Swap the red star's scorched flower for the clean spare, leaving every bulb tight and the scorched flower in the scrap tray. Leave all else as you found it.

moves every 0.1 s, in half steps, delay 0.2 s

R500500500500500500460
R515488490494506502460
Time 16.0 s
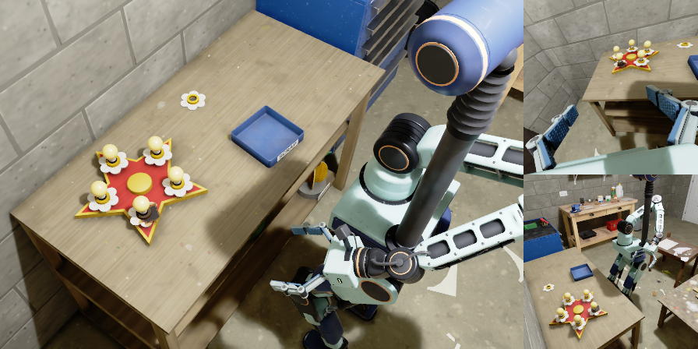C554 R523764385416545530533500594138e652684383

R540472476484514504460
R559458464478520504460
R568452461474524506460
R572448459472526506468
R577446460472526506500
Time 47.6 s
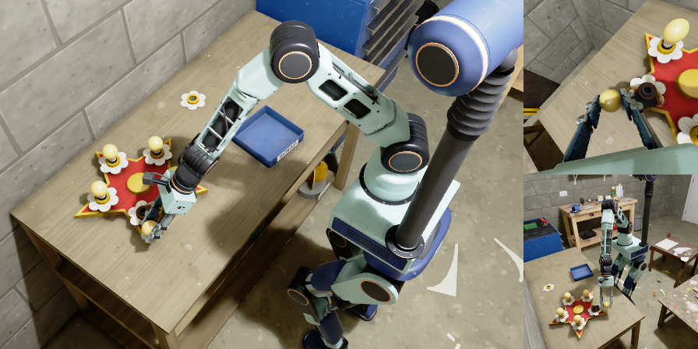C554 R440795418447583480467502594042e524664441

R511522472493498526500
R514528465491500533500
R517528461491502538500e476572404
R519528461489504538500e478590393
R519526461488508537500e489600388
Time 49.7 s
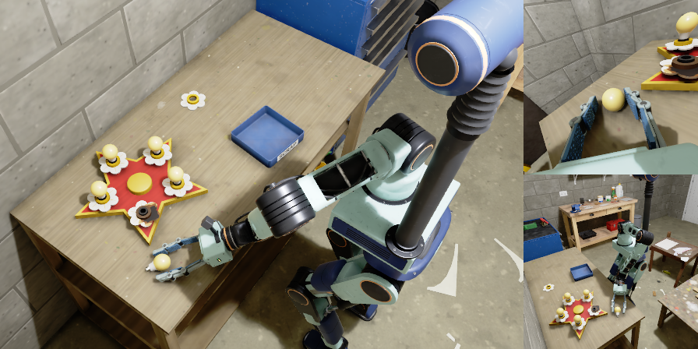C554 R447811402409533477476500597060e521709381

R492442514503504490500
R486442531505510479500
R479452551504514473500
R475466568504516471500
R470478578504514471500
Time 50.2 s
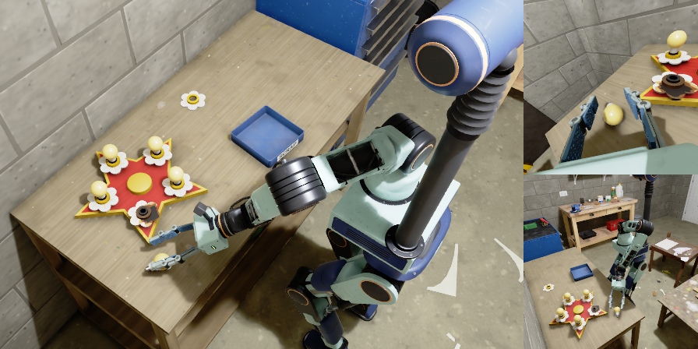C554 R445799406411543482481500598060e525693383

R469486581504514471500
R468488583501516470500
R471488580501514470500
R473488575503512473500
R478490560502510478500
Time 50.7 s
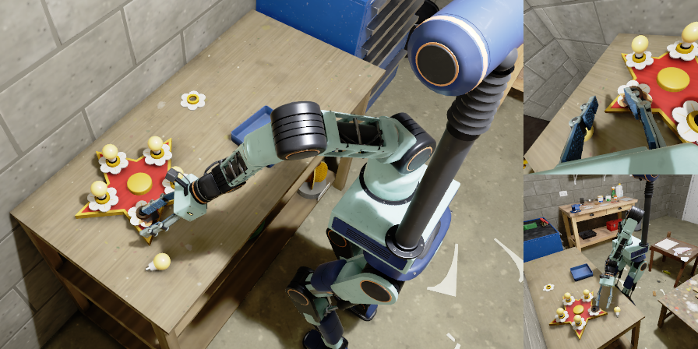C554 R437794427425566495495502600060e525674400

R486494535501506487500
hold
R500500500
hold
R500502500
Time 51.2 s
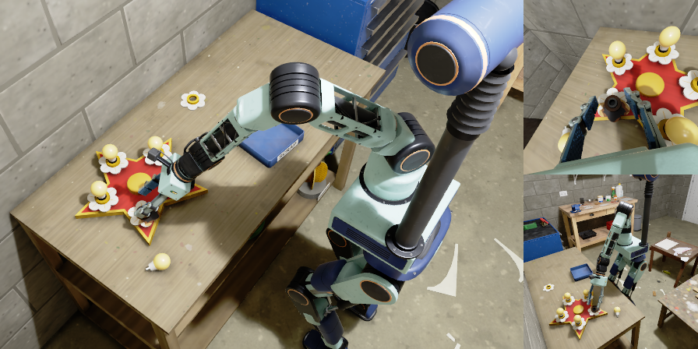C554 R433792438435576500501500600060e524667416

R497520499
R492540497
R492544495
R497532499e483526494
R500518500
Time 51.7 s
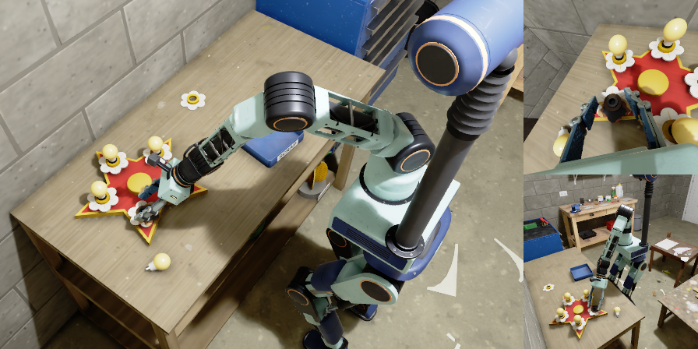C554 R432797438435576500501500600060e521671415

hold
hold
R500500500500502500490
R501500502500502500490
R500500500500500500460
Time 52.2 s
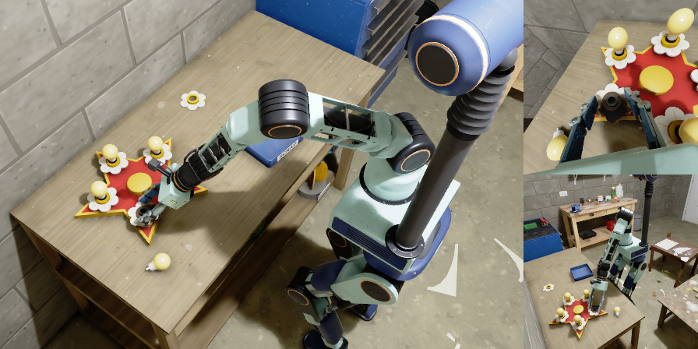C554 R431801438435576501501500600060e519675413

R500500500500500500490
R500502500500500500460
R500502500500500500460
R500502500500500500490
R500502500500500500490
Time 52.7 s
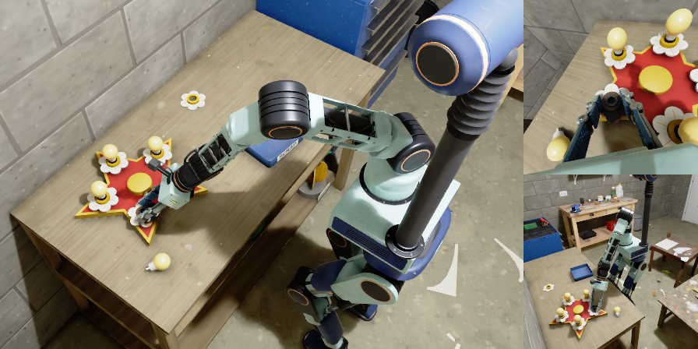C554 R431801438434576501502500600041e519675413

R500502500500500500490
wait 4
R500478500
R503452501
R517430517
R536420533499504498500
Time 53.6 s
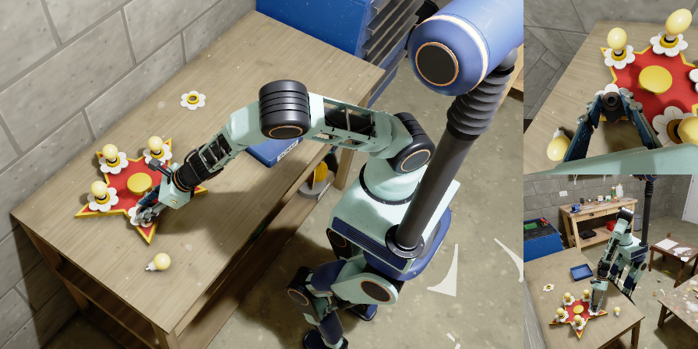C554 R431799438434575501502500600040e520674413

R550418547
R559428554500504500500
R566448560500506500500
R575464567500506500500
R579488570500504500500
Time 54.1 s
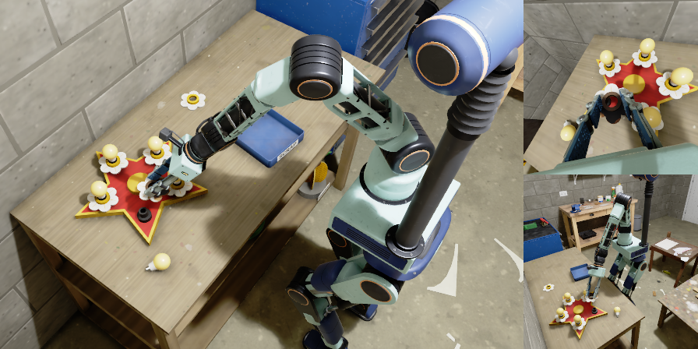C554 R442779447434576503504500600040e534655423

R582508574499506498500
R579522570499506498500
R578530569
R579536570502506499500
R579540570
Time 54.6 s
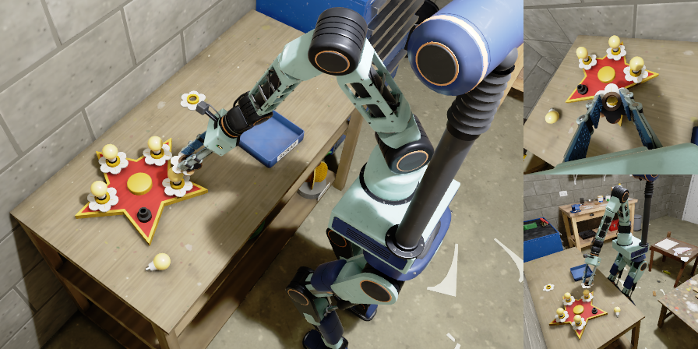C554 R463777466435576506510501600040e541649431

R575538567500506500500
R576538569499506498500
R579536570
R580534568499504498500
R580528570500506500500
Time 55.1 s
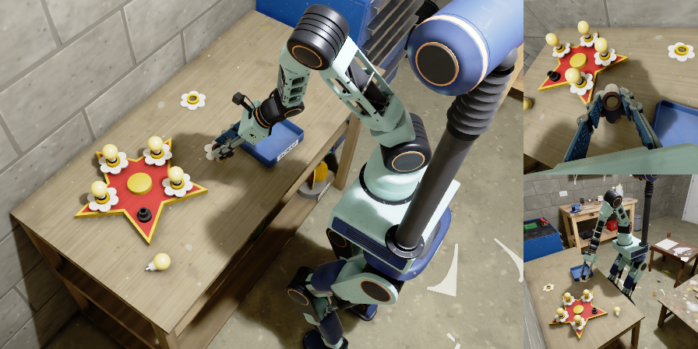C554 R484787485435576509515500599040e533655441

R580524570500506500500
R581520572
R579516570499504498500
R571512563499504498500
R558506551502504499500
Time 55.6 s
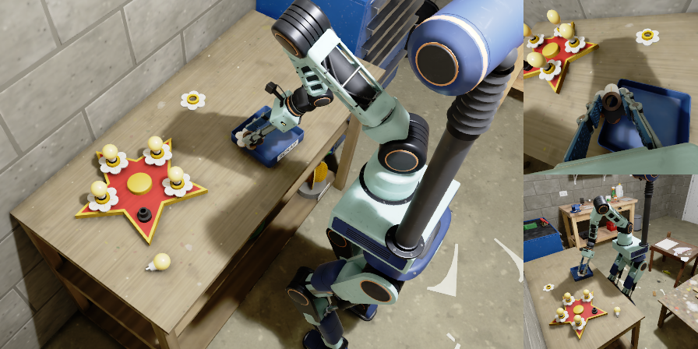C554 R506794504435576512518501598040e528665461

R532502528502504499500
R512502510
hold
hold
R497520499
